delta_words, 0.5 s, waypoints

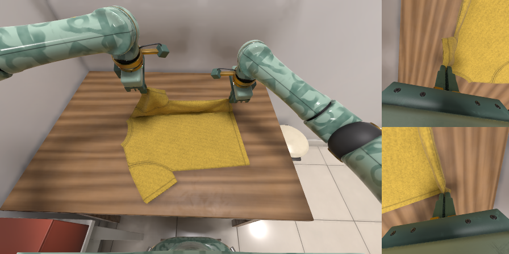R 156 432 439, -2 96 28, -8 -28 96, 2. L -153 348 400, -2 96 29, 9 29 -95, 4. Base. Head 0 54. Camera 546, 0 81 58, 100 0 0

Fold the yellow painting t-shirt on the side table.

R right 1 up 1 near 1 tipaway 0 open 1 L up 1 tipaway 0 open 1 B500500500
